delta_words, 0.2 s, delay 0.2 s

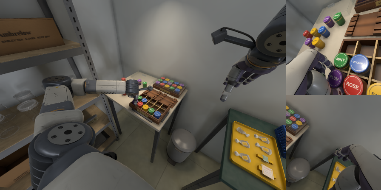R 301 208 275, 0 100 0, 64 0 77, 96, tips 15 -12 123, 21 106 124, 4 106 125, -13 107 122, -28 104 102. L -56 488 508, -1 100 0, 12 0 -99, 27, tips 15 -18 124, 15 -75 126, 7 -45 63, -10 -42 56, -22 -42 51. Base. Camera 543, 0 65 76, 100 0 0

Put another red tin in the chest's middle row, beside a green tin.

R right 0 L up 3 open 7t500504500i500495499m500501510r500501506l500502505
